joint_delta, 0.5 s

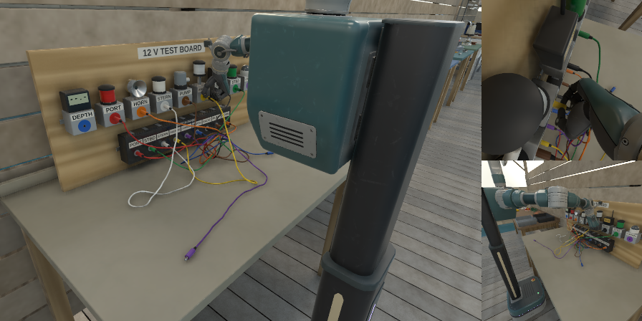R joints 92 54 -104 78 -102 66 -47, 663 -330 206, 40 46 -79, -3 -86 -52, 0, tips 17 37 105, 18 57 108, 7 45 62, -10 44 56, -22 42 51. Torso joints 753. Base. Camera -192 498 557, 56 -69 -46, -76 -64 5

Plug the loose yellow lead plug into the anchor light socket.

R500502500501499500501505t500496500i500503500m500500500r500500499l500500500 B500500499
